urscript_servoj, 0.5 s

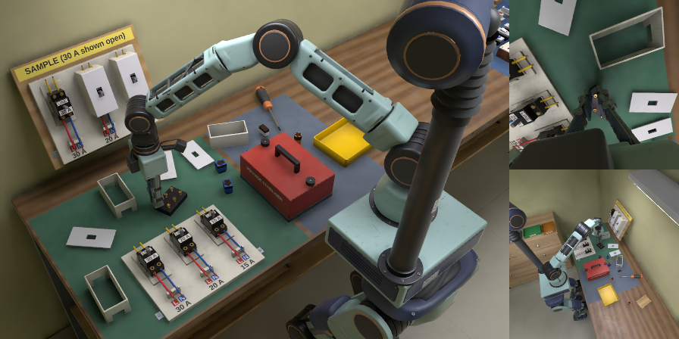R joints -21 58 30 76 -31 55 -25, 505 369 844, 0 0 -100, 99 -14 0, 13. Torso joints 365. Base. Camera -398 763 1920, 55 -44 -71, -62 -79 1
servoj([-0.3579, 1.0129, 0.5176, 1.3215, -0.5446, 0.9521, -0.4435])
rq_move(231)
set_torso([0.365])
set_base([0.000, 0.000, 0.0000])

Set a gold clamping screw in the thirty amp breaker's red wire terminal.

servoj([-0.3573, 1.0145, 0.5165, 1.3225, -0.5460, 0.9484, -0.4437])
rq_move(255)
set_base([0.000, 0.000, -0.0001])
